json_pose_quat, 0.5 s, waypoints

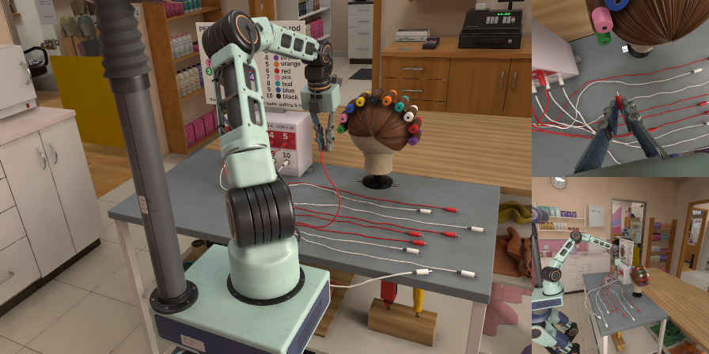R 612 95 190, 17 -1 -99, 0 -100 1, 12. Base. Camera -581 -360 702, 79 44 -43, 45 -89 -8
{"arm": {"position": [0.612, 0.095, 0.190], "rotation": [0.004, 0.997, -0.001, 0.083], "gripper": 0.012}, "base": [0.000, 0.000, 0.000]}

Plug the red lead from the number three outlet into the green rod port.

{"arm": {"position": [0.614, 0.100, 0.195], "rotation": [0.001, 0.996, 0.005, 0.085], "gripper": 0.000}}
